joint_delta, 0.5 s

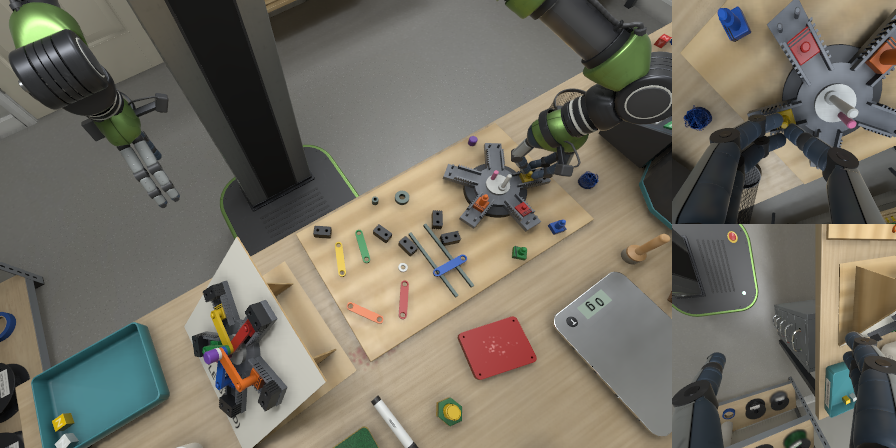R joints 0 -43 129 0 -109 0, 191 -221 164, 29 0 -96, 96 0 29, 126, tips 0 -75 146, 12 74 147, -12 74 147. L joints 26 31 35 13 -103 23, 502 405 61, -2 4 -100, -65 -76 -2, 0, tips 0 9 146, 12 -10 147, -12 -4 145. Torso joints 769. Base. Camera 685 -86 697, -40 15 -90, 50 86 -8

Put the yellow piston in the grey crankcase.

R500499500500500500500i500500500m500500500 L500500500500500500512t500507500i500495499m500491501 B500500500
